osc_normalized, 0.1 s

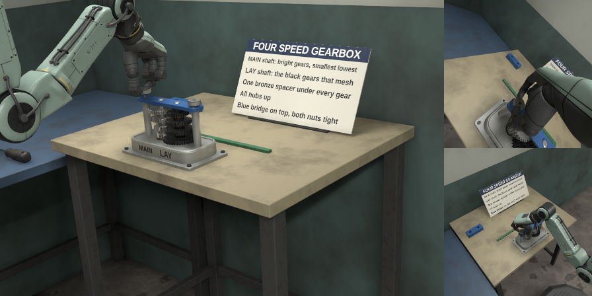R 516 83 142, 0 -1 -100, 93 36 0, 12, tips 23 34 129, 24 76 131, 8 54 76, -14 52 68. Base. Camera -427 -1104 494, 67 67 -32, 69 -72 -6

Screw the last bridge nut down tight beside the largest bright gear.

[0.001, -0.001, -0.012, 0.001, 0.002, -0.014, 1.00, 0.000, 0.000, 0.000, 0.000, 0.000, 0.000, 0.000, 0.000, 0.000, 0.000, 0.000, 0.000, 0.000, 0.000, 0.000]
